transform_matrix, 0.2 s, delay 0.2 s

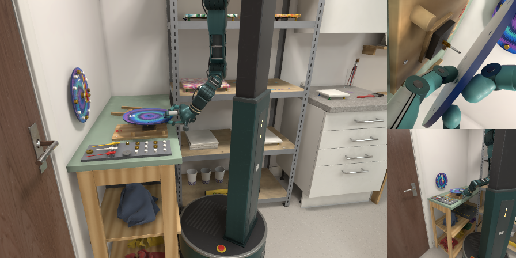R 235 219 933, 92 28 -28, 27 8 96, 10, tips 0 0 153, 17 10 112, -17 10 113. Base. Camera -448 1109 1330, 47 -80 -38, -86 -50 0
matrix: -0.295 0.272 0.916 0.235 0.955 0.079 0.285 0.219 0.005 0.959 -0.283 0.933; gripper: 0.010; thumb: 0.000 0.000 0.153; index: 0.017 0.010 0.112; middle: -0.017 0.010 0.113
base: 0.000 0.000 0.000

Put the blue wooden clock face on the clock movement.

matrix: -0.309 0.303 0.902 0.237 0.951 0.096 0.294 0.221 0.003 0.948 -0.318 0.910; gripper: 0.015; thumb: 0.000 0.008 0.148; index: 0.017 0.010 0.113; middle: -0.017 0.010 0.114
